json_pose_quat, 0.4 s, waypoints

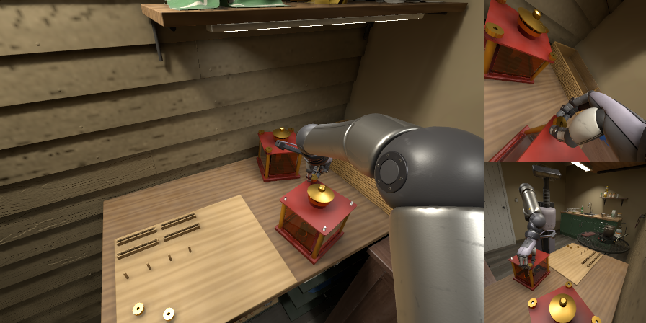R 628 -228 154, -1 1 -100, 70 -72 -1, 15, tips 15 23 104, 19 50 105, 6 52 106, -8 34 51. Base. Camera 140 -1 594, 79 -2 -61, -2 -100 0
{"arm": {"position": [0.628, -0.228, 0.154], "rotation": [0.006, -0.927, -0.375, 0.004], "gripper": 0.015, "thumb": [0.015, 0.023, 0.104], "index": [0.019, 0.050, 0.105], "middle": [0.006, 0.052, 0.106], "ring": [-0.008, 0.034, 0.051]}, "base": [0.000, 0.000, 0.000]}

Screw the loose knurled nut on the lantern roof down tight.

{"arm": {"position": [0.625, -0.228, 0.155], "rotation": [-0.001, -0.997, -0.071, 0.005], "gripper": 0.014, "thumb": [0.015, 0.023, 0.103], "index": [0.019, 0.051, 0.104], "middle": [0.005, 0.053, 0.105], "ring": [-0.009, 0.034, 0.051]}}
